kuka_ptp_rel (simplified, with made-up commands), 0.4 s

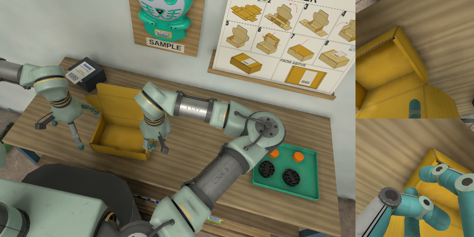R joints 96 41 -90 129 -120 110 140, 378 -160 147, 0 0 -100, -3 100 0, 26, tips 0 28 102, 15 6 145, -18 5 146. L joints 99 35 -93 127 -117 106 151, 378 122 147, 0 0 -100, -3 100 0, 142, tips 0 82 147, 70 -41 147, -71 -41 147. Torso joints 345. Base. Camera 13 -274 884, 54 7 -84, 19 -98 4

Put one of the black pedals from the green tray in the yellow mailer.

R: GRIP(142.1)
R: SET_thumb({thumb_x 0.0, thumb_y -93.5, thumb_z 28.0})
R: SET_index({index_x 44.4, index_y 28.3, index_z -2.7})
R: SET_middle({middle_x -41.3, middle_y 29.2, middle_z -2.7})
L: GRIP(141.6)
